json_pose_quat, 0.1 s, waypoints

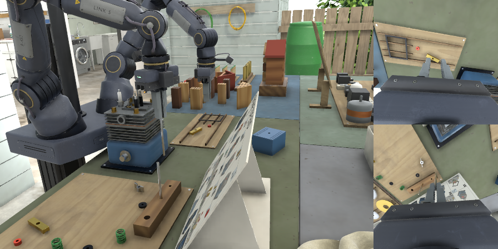R 495 -165 219, 0 0 -100, 29 96 0, 5. L 446 242 154, 0 0 -100, 22 -98 0, 26. Base. Camera 926 -806 462, -45 82 -34, 88 47 -5
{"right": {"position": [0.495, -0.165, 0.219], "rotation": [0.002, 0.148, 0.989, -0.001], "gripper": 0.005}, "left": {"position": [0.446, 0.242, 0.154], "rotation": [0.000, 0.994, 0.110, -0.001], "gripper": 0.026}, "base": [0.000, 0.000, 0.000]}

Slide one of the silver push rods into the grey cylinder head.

{"right": {"position": [0.477, -0.146, 0.240], "rotation": [-0.001, 0.160, 0.987, 0.000], "gripper": 0.000}, "left": {"rotation": [-0.001, 0.994, 0.106, 0.001]}, "base": [0.001, 0.000, 0.000]}
